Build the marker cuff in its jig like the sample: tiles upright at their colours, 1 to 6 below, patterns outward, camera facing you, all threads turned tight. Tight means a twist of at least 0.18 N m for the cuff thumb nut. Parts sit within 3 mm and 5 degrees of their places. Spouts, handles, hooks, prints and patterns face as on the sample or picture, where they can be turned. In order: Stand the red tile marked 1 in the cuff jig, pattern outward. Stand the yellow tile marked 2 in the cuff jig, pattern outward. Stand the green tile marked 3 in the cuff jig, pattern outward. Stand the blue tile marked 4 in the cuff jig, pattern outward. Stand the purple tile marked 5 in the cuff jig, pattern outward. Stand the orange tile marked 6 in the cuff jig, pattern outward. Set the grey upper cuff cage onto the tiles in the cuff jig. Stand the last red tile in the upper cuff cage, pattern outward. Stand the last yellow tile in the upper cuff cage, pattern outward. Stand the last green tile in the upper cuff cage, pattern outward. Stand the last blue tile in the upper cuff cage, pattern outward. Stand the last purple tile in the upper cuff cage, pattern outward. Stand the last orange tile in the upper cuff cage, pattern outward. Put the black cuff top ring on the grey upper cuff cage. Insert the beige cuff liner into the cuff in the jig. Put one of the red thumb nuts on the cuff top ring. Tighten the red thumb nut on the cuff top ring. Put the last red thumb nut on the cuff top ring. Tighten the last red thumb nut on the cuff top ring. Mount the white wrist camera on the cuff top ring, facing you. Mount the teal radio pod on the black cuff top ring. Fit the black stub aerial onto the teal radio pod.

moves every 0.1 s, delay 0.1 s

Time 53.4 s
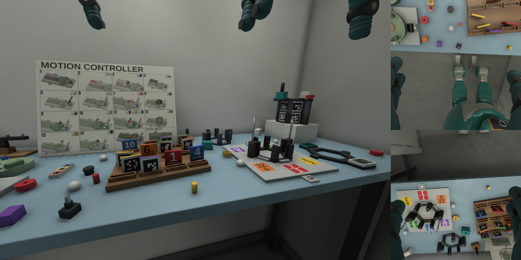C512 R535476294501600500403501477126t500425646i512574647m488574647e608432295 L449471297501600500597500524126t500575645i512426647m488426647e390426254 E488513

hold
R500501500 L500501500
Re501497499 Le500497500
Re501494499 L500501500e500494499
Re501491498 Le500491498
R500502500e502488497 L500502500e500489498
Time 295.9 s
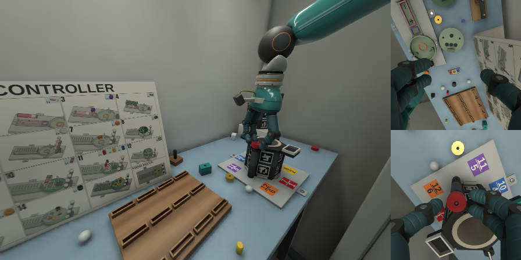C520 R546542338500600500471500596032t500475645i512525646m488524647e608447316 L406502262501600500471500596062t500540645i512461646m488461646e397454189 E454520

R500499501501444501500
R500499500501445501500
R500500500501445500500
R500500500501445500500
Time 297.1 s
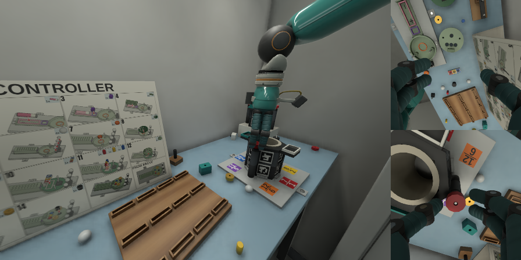C520 R546542338500600500470500405032t500475645i512524646m488524647e608447316 L406501262501600500471500596062t500540645i512461646m488461646e397454189 E454520

R500500500501445500500
R500500500501445501500
R500500500501444501500
R500500500501448500500
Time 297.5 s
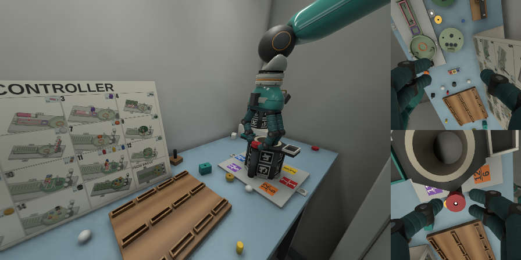C520 R546542338500600500551500414032t500475645i512524646m488524647e608447315 L406501262501600500471500596062t500540645i512461646m488461646e397454189 E454520

R500500500501468500500
hold
hold
hold
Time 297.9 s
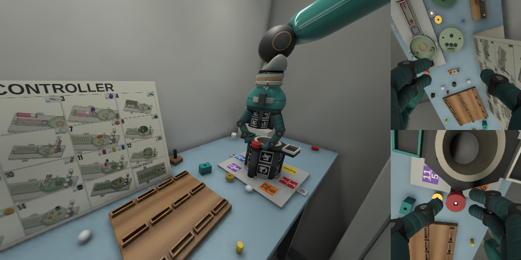C520 R546542338500600500580501440032t500475645i512524646m488524647e608447315 L406501262501600500471500596062t500540645i512461646m488461646e397454189 E454520

R500500500500504500500t500504500i500496500m500494499
R500501500499510500500
R500501500499523500500t500504500i500496500m500495500
R500501500499536500500t500504500i500496500m500496500
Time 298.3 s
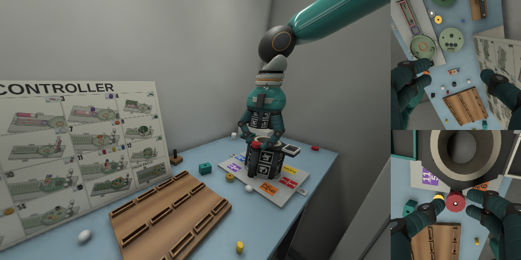C520 R546542338500600500572500431025t500478645i512521646m488520646e608447315 L406501262501600500471500596062t500540645i512461646m488461646e397454189 E454520

R500501500499546499500t500504500i500496500m500496500
R500501500499552499500t500499500i500496500m500495500
R500500500499554500500i500496500m500496500
R501500500499555500500i500495500m500495500
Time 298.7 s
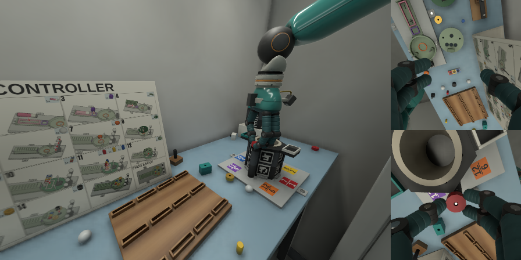C520 R546542338500600500509500400020t500479645i512517646m488515647e607447316 L406501262501600500471500596062t500540645i512461646m488461646e397454189 E454520

R501500500499556500500i500501500m500499500
R500500500499556499500t500513495i500493497m500491496
R500500501499555499500t500526489i500484493m500481491
R500500501499555500500t500533482i500476488m500474486
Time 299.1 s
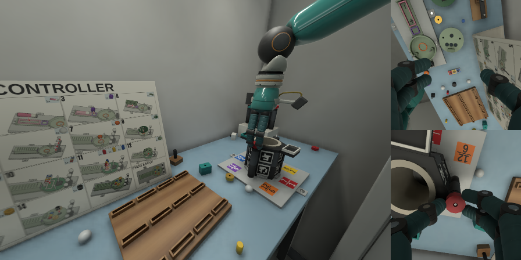C520 R546542338500600500431500427017t500480645i512515646m488514647e607447316 L406501262501600500471500596062t500540645i512461646m488461646e397454189 E454520

R500500500499556500500m500474487
R500500500499556500500t500531483i500476488m500473486
R500499501499555500500t500530484i500477489m500472486
R500499501499555499500
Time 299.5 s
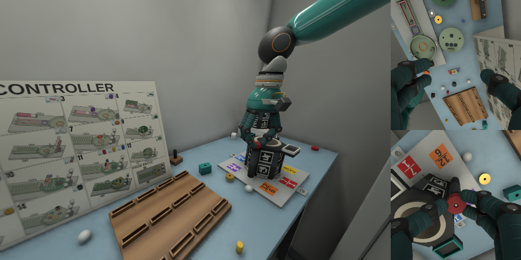C520 R546542338499600500400499503015t500482644i512513645m488515646e607447316 L406501262501600500471500596062t500540645i512461646m488461646e397454189 E454520

R500499501499555499500e501504501
R500499501499555500500
R501499501499556500500
R501499501499556499500
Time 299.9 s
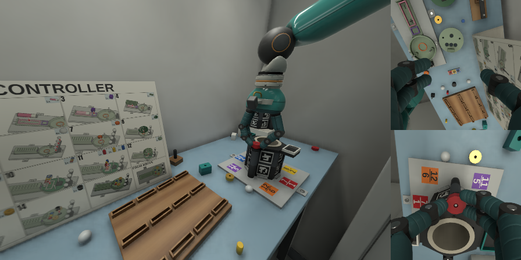C520 R546543338499600500436500577015t500482644i512513645m488515646e608448316 L406501262501600500471500596062t500540645i512461646m488461646e397454189 E454520

R501499501499556499500
R501499500499555500500
R501499500499555500500
R501499500499556500500
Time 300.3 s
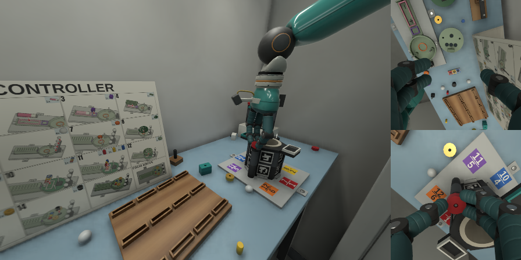C520 R546543338499600500514500599015t500482644i512513645m488515646e608447316 L406501262501600500471500596062t500540645i512461646m488461646e397454189 E454520

R501499499498556500500
R501499499498555500500
R501499499498555500500
R501499499499552500500
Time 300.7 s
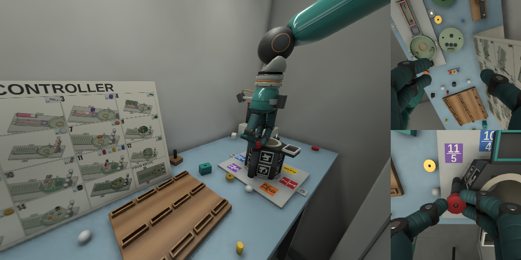C520 R546543338500600500584500555015t500482644i512513645m488514646e608447316 L406501262501600500471500596062t500540645i512461646m488461646e397454189 E454520

R501499499499532500500
R500499498499511500500
hold
R500499498500500500500
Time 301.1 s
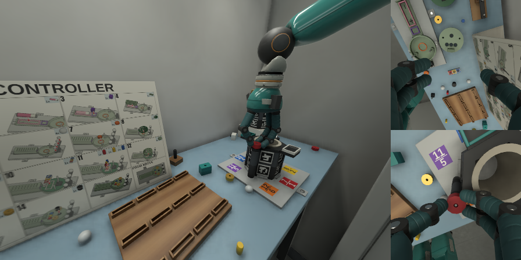C520 R546543338500600500598500518015t500482644i512513645m488514646e607447316 L406501262501600500471500596062t500540645i512461646m488461646e397454189 E454520

hold
Ri500479490m500472485
Rt500523489i500484493m500478490
Rt500508497i500494498m500492497
R500499498500498500500t500499500i500501500m500501500
R500499499500494500500t500498500i500502500m500502500
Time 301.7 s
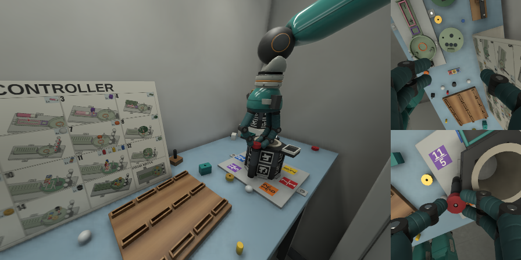C520 R545542336500600500599500517017t500480645i512514646m488515647e606446313 L404501262501600500472500596062t500540645i512461646m488461646e395453189 E454520

R500500499500489500500t500498500i500503500m500503500
R500500499500477500500t500497500i500503500m500504500
R500500499500464500500t500495500i500508500m500508500
R500499500501454500500i500509500m500506500
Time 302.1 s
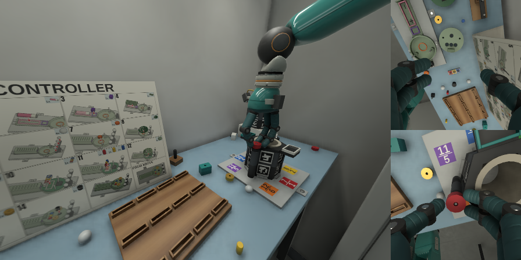C520 R546542338500600500590500544024t500477645i512518646m488519647e607447316 L406501262501600500471500596062t500540645i512461646m488461646e397454189 E454520

R500499500501448501500t500499501i500506501
R500500500501446501500
R500500500501445500500
R500499500501444500500i500499500
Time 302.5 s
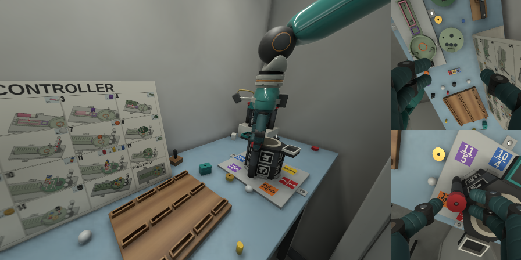C520 R546542338500600500533500595033t500475646i512525647m488524647e608447316 L406501262501600500471500596062t500540645i512461646m488461646e397454189 E454520

R500499500501445500500
R500500501501445500500
R500500500501444500500
R500500500501444500500
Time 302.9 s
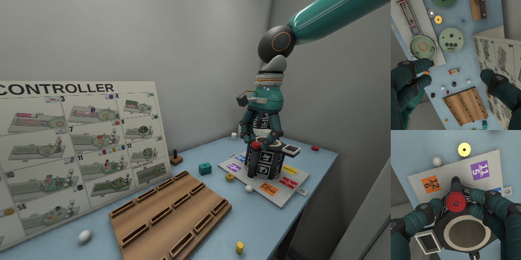C520 R546542338500600500451500587032t500475646i512524647m488524647e607447316 L406501262501600500471500596062t500540645i512461646m488461646e397454189 E454520

R500499500501445500500e502503500
R500500500501445500500
R500500500501445500500
R501501500500445500500
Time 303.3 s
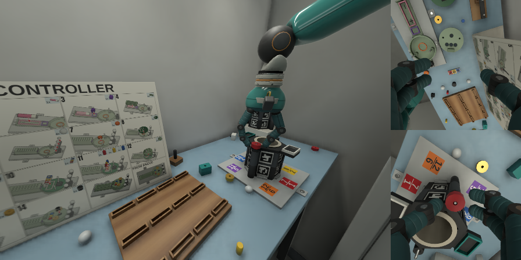C520 R546542338500600500402500521032t500475646i512524647m488524647e608448316 L406502262501600500471500596062t500540645i512461646m488461646e397454189 E454520

R500500500501445500500
R500499500501445500500
R500499500501444500500
R500500500501444500500
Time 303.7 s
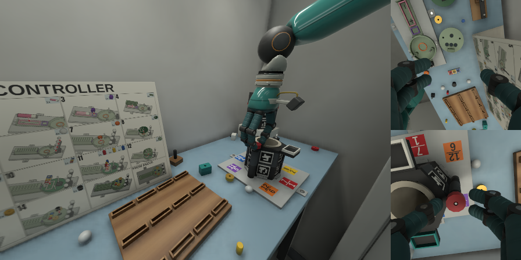C520 R546542338500600500419500441032t500475646i512524647m488524647e608448316 L406502262501600500471500596062t500540645i512461646m488461646e397454189 E454520

R500500500501445500500
R500500500501445500500
R500500500501445501500
R500500500500445500500
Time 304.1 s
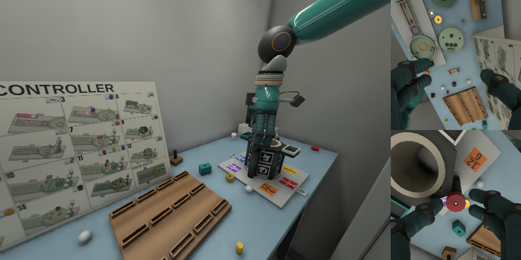C520 R546542338500600500491500400032t500475646i512524647m488524647e608447316 L406502262501600500471500596062t500540645i512461646m488461646e397454189 E454520

R500500500501445500500
R500500500501444500500
R500500500501448500500
R499500500501468500500
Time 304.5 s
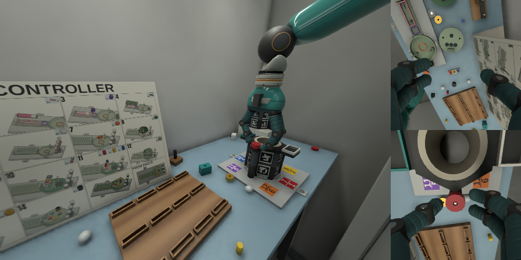C520 R546542338500600500568500426032t500475646i512524647m488524647e608447316 L406502262501600500471500596062t500540645i512461646m488461646e397454189 E454520

R500500500500489500500
hold
hold
R500501500500504500500t500505500i500495500m500495500
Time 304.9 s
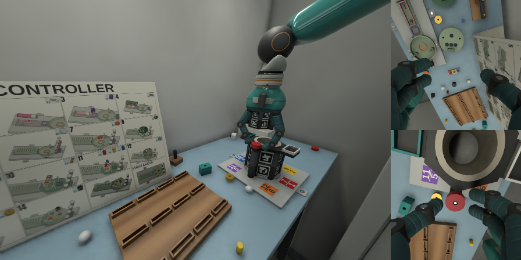C520 R546542338500600500580500440032t500475646i512524647m488524647e608447316 L406502262501600500471500596062t500540645i512461646m488461646e397454189 E454520

R500501500500510500500t500506500
R500501500500523500500t500506500i500495500m500495500
R500501500500536500500t500501500i500495500m500495500
R500501500499546500500i500495500m500495500
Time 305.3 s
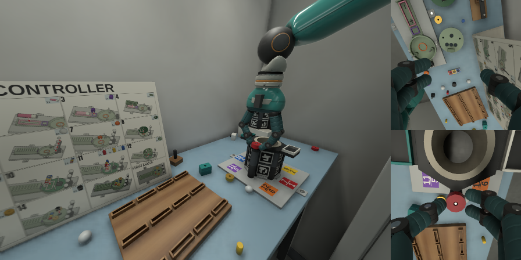C520 R546543338500600500562500422022t500480646i512519647m488519647e608447316 L406502262501600500471500596062t500540645i512461646m488461646e397454189 E454520

R500500500499552500500i500495500m500495500
R500500500499555500500i500494500m500495500
R500500500499556500500i500500499m500494500
R500500500499556500500t500509497i500495498m500495498
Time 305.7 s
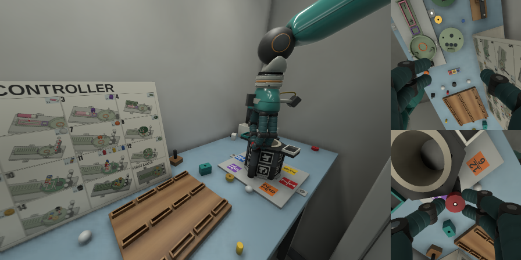C520 R546543338500600500488500401019t500478646i512515647m488514647e607447316 L406502262501600500471500596062t500540645i512461646m488461646e397454189 E454520

R501500501499555500500t500522490i500485493m500486493
R501500501499555500500t500533483i500476489m500477488
R500499500499556499500t500533482i500473487m500475487e502503500
R500499500499556499500m500475487
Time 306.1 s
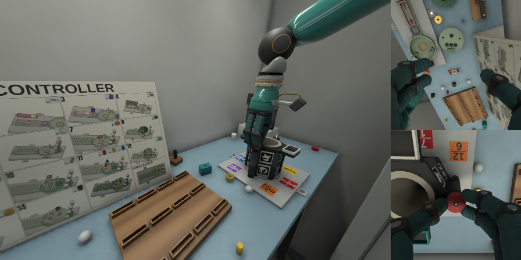C520 R546543338500600500418500443014t500482645i512514646m488513646e607447316 L406502262501600500471500596062t500540645i512461646m488461646e397454189 E454520

R500499499499555500500
R500499499499555500500
R500499500499555500500
R500499500499555500500
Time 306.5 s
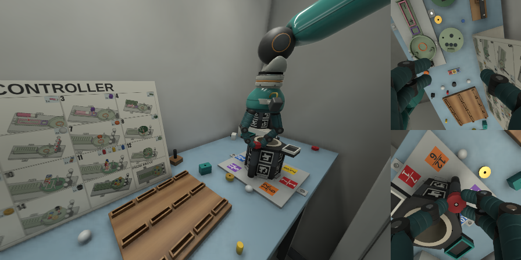C520 R546543338500600500403500524014t500483645i512514646m488513646e608447316 L406501262501600500471500596062t500540645i512461646m488461646e397453189 E454520

R500499500499556500500
R500499500499556500500
R500499500499556499500
R500499500499555499500
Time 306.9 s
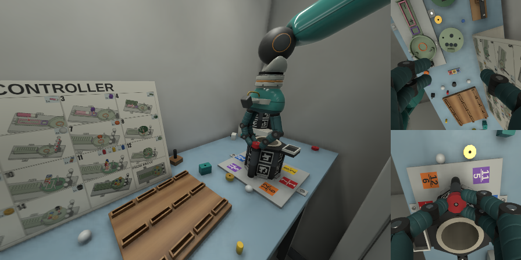C520 R546543338500600500453500589014t500482645i512514646m488513646e608447316 L406501262501600500471500596062t500540645i512461646m488461646e397454189 E454520

R500499500499555500500
R500499500499556500500
R500499500499556500500
R500499500499555500500
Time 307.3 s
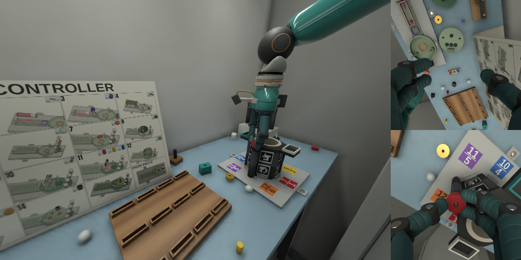C520 R546543338500600500535500594014t500482645i512514646m488513646e607447316 L406501262501600500471500596062t500540645i512461646m488461646e397454189 E454520

R500499500499555500500
R500499500499556500500
R500498500499552500500
R500499500499532500500
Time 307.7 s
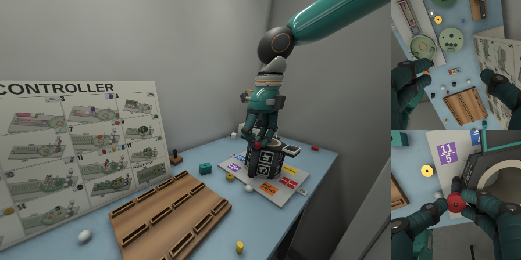C520 R546543338500600500593500536014t500482645i512514646m488513646e607447316 L406501262501600500471500596062t500540645i512461646m488461646e397454189 E454520

hold
R500498500500502501500
hold
hold
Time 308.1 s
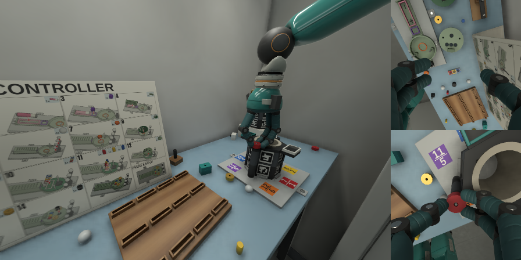C520 R546543338500600500598500518014t500482645i512514646m488513646e607447316 L406501262501600500471500596062t500540645i512461646m488461646e397454189 E454520

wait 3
R500497500
hold
hold
Rt500530484i500475488
Rt500515494i500488495m500488495
R500497500500499500500t500499500i500500501m500500501
R500497500500495500500t500499500i500502500m500502500
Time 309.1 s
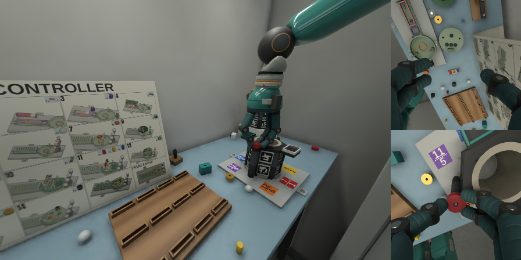C520 R546542338500600500598500519015t500481645i512514646m488513646e607447316 L406501262501600500471500596062t500540645i512461646m488461646e397454189 E454520

R500498500500490500500t500498500i500502500m500503500
R500499500500478500500t500497499i500503499m500503499
R500500499500465500500t500494499i500508499m500509499
R500500499501457500500t500495500i500507500m500510500
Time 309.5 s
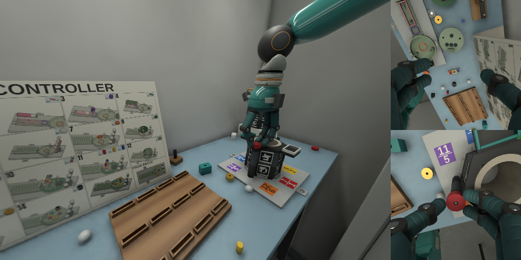C520 R546542338500600500590500543022t500478645i512518647m488517646e607447316 L406501262501600500471500596062t500540645i512461646m488461646e397454189 E454520

R500500500501453501500t500498500m500507500
R500500500501452501500m500502500
R500500500501451500500
R500500500501451500500
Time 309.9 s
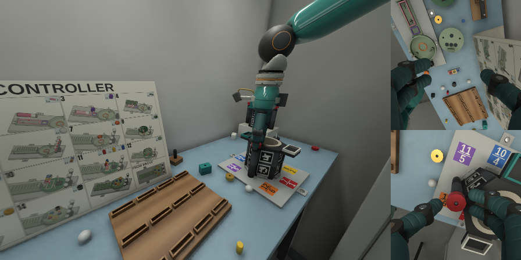C520 R546542338499600500540500592032t500475645i512523647m488525646e607446315 L406501262501600500471500596062t500540645i512461646m488461646e397454189 E454520

R500500500501452500500t500500501
R501499500501452500500
R501499500501451500500
R500499500500451500500
